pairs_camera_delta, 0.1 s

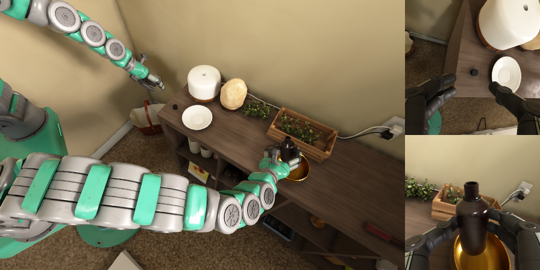R 304 55 667, 65 -47 60, 75 25 -61, 39, tips 0 -28 145, 12 28 146, -12 28 146. L -209 -222 845, 49 35 80, 79 20 -57, 49, tips 0 34 146, 12 -33 147, -12 -33 147. Camera 1127, -2 -51 -86

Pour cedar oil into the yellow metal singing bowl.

R: position x=-33 y=-20 z=+14 rotation rx=+1.1 ry=-3.0 rz=-0.6 grip=-15 thumb thumb_x=+0 thumb_y=+24 thumb_z=-9 index index_x=+0 index_y=-20 index_z=-5 middle middle_x=+0 middle_y=-22 middle_z=-7 | L: position x=+0 y=+0 z=+0 grip=+1 thumb thumb_x=+0 thumb_y=+1 thumb_z=+0 index index_x=+0 index_y=+0 index_z=+0 middle middle_x=+0 middle_y=+0 middle_z=+0
